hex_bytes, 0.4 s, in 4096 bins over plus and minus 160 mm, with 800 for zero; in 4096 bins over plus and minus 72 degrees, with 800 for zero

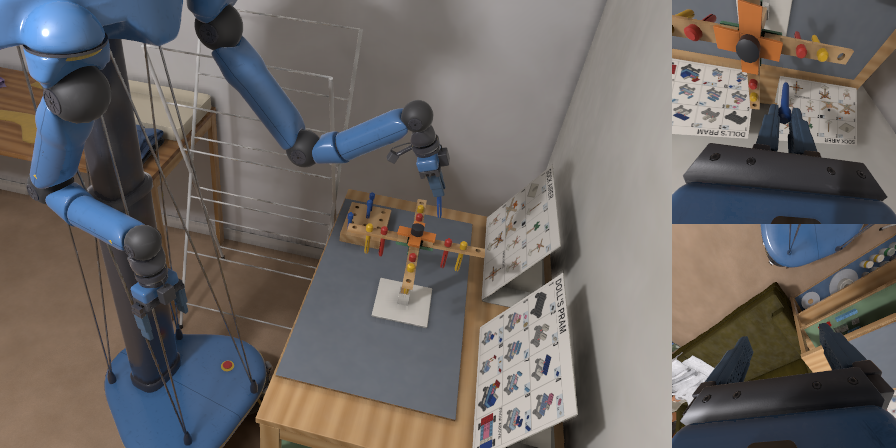R -326 1032 893, 11 99 -8, 58 0 81, 94. L 327 836 1210, 40 92 0, 21 -9 97, 18. Base. Camera 2004, 4 63 78, 100 -7 0

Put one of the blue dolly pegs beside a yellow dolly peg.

8008008008008008000007EA3746A58408657E8FFF800800800
